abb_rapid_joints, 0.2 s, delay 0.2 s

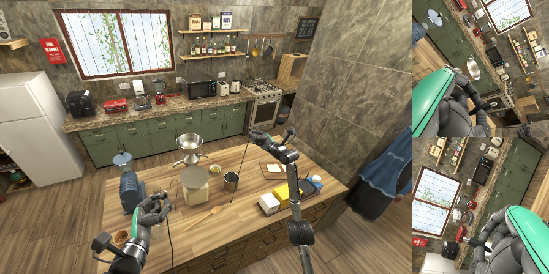R joints 124 18 -27 40 41 -68 104, 678 -237 680, 70 71 9, 70 -66 -29, 0, tips 18 35 106, 19 56 108, 7 45 63, -10 44 56, -22 42 51. L joints 124 24 -10 77 57 -106 113, 418 197 718, 42 -91 4, -87 -39 29, 1, tips 18 -35 106, 19 -56 108, 6 -46 63, -10 -44 56, -23 -42 51. Torso joints 235. Base. Camera 95 200 1155, 76 -28 -58, -35 -94 0
T_ROB_R: MoveAbsJ [124.2,18.2,-26.7,40.4,41.4,-67.9,104.2], vmax, fine, tool0;
T_ROB_R: g_MoveTo 0.0;
T_ROB_R: Set_thumb [18.3,35.5,105.5];
T_ROB_R: Set_index [18.9,55.7,107.7];
T_ROB_R: Set_middle [6.7,44.8,62.5];
T_ROB_R: Set_ring [-9.9,43.6,55.8];
T_ROB_R: Set_little [-21.9,41.7,50.8];
T_ROB_L: MoveAbsJ [124.5,24.0,-9.7,76.8,57.1,-105.7,113.1], vmax, fine, tool0;
T_ROB_L: g_MoveTo 0.7;
T_ROB_L: Set_thumb [17.9,-34.9,106.0];
T_ROB_L: Set_index [18.7,-55.6,107.6];
T_ROB_L: Set_middle [6.2,-45.6,62.5];
T_ROB_L: Set_ring [-10.0,-43.6,55.8];
T_ROB_L: Set_little [-22.6,-42.4,50.9];
Set_torso [234.8];
Set_base [0.0,0.0,0.0];

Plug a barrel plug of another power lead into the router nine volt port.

T_ROB_R: MoveAbsJ [109.2,29.6,-29.4,70.0,35.0,-78.6,124.5], vmax, fine, tool0;
T_ROB_R: Set_thumb [19.4,47.2,99.7];
T_ROB_R: Set_index [20.8,43.8,100.8];
T_ROB_R: Set_middle [6.6,45.6,62.8];
T_ROB_R: Set_ring [-10.2,43.3,55.1];
T_ROB_R: Set_little [-22.3,41.6,50.9];
T_ROB_L: MoveAbsJ [124.3,24.1,-9.6,77.1,57.2,-105.8,113.2], vmax, fine, tool0;
T_ROB_L: g_MoveTo 0.0;
T_ROB_L: Set_thumb [18.5,-43.1,102.0];
T_ROB_L: Set_index [20.6,-46.8,102.6];
T_ROB_L: Set_middle [6.2,-45.5,62.6];
T_ROB_L: Set_ring [-10.1,-43.7,55.8];
T_ROB_L: Set_little [-22.3,-42.3,50.9];
Set_torso [235.6];
